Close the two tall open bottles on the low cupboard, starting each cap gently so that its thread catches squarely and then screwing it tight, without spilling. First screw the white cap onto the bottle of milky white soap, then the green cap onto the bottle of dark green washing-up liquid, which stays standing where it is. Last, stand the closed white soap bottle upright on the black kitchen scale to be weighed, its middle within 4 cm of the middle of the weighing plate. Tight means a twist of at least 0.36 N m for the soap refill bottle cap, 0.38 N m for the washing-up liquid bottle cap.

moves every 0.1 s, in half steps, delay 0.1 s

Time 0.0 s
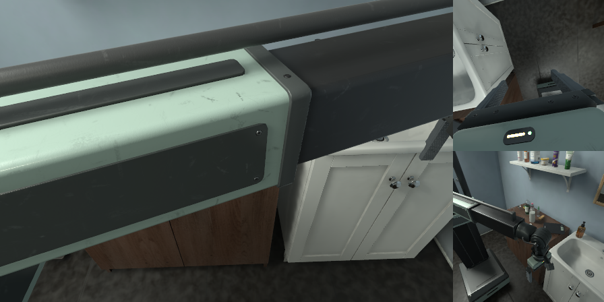C544 R595603334500600500502500400110e572536325

hold
R500494500
R500480500e500480500
R500464500e500466500
R500454500e500458500
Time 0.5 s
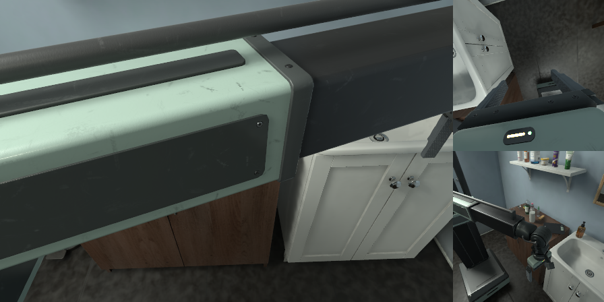C544 R595600334500600500502500400110e572534325

R500454500e500456500
R500462500e500462500
R500480500e500480500
hold
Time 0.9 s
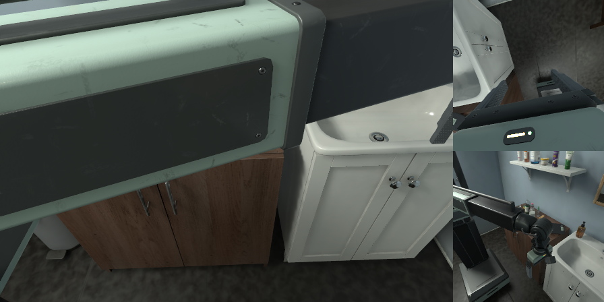C544 R595591334500600500502500400110e572524325

hold
R484500509500486500462
R465500524500468500500
R437498543500456500500
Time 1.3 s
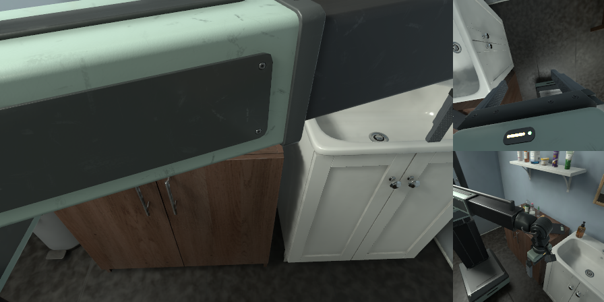C544 R593592336500600500509500400110e571524326

R412500559500448500500
R401500568500446500500
R399500569500446500500
R401498568501444502500
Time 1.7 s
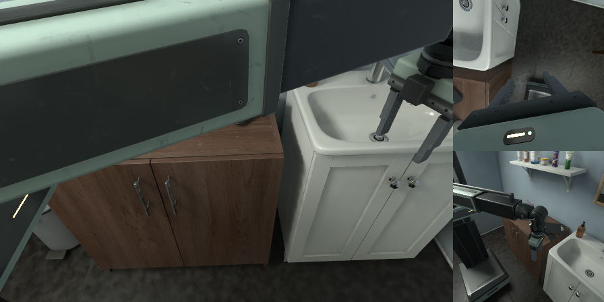C544 R574592349501600500547499412072e554525336

R401498568501444502500
R401500568501446502500
R399500569500446500500
R401500568500446500500
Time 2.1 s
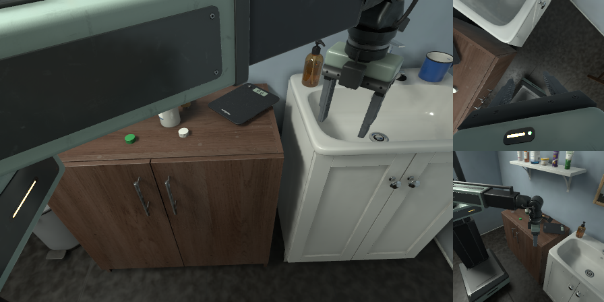C544 R549592366501600500583499444072e529525351

R401500568500444503500
R401500568500444503500
R401500568501446502500
R401500568501446502500
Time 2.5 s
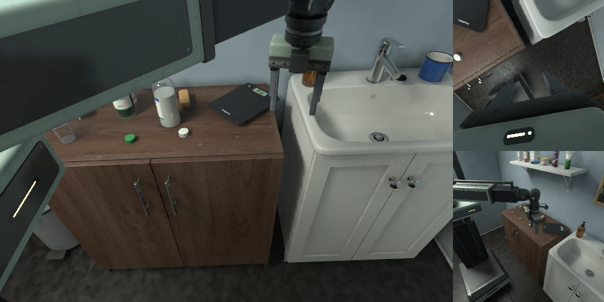C544 R527592381501600500599499484072e509525364

R402500569501446502500
R402500569501446502500
R401500568501446502500
R401500568501444502500
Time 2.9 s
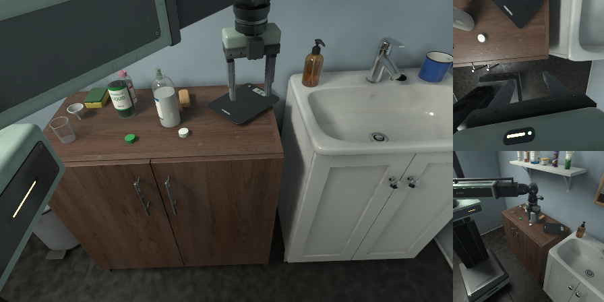C544 R508592395500600500598500521072e495525373

R401500568500444500500
R401500568500446500500
R401500568501446502500
R401500568501446502500
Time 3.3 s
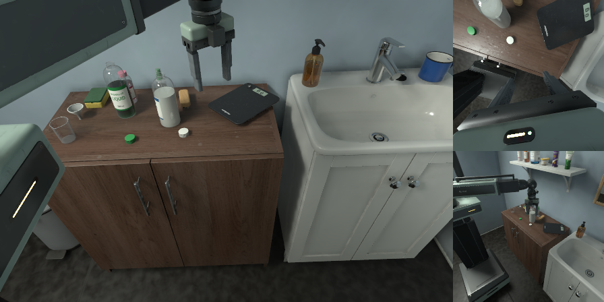C544 R483592412501600500577500564072e472525389

R402500567501446502500
R415500560501446502500
R431500548501448502500
R453500534501458502500
